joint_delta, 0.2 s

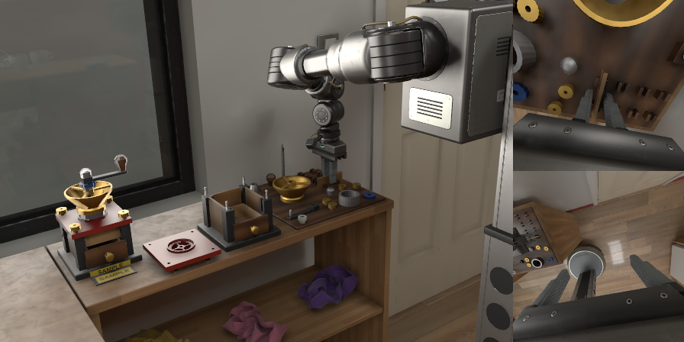R joints 130 40 -114 119 -78 28 165, 455 -282 368, 0 0 -100, 0 -100 0, 110. L joints 80 6 -110 76 -67 -5 72, 529 69 32, 0 -1 -100, 100 1 0, 22. Torso joints 798. Base. Camera -781 1090 674, 81 -47 -35, -52 -85 -5

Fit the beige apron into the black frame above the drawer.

L500499500499500501500500 B500500500
